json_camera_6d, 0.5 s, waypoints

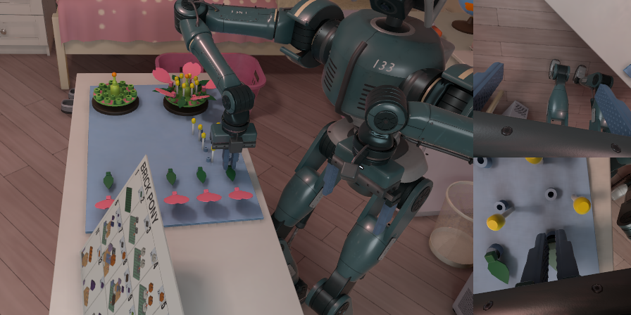R -19 17 1322, -11 74 66, 97 -5 22, 10. L 210 89 901, -10 78 61, -63 -52 57, 110. Base. Camera 858, 10 -78 -61
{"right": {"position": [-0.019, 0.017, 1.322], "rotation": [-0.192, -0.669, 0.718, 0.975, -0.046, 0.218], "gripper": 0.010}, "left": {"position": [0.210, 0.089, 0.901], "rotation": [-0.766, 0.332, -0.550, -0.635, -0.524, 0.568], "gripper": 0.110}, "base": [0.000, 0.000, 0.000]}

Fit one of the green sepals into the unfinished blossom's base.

{"right": {"position": [-0.026, -0.030, 1.299], "rotation": [-0.198, -0.668, 0.717, 0.974, -0.050, 0.222], "gripper": 0.000}, "left": {"position": [0.210, 0.089, 0.901], "rotation": [-0.766, 0.332, -0.550, -0.635, -0.524, 0.568], "gripper": 0.110}, "base": [0.000, 0.000, 0.000]}
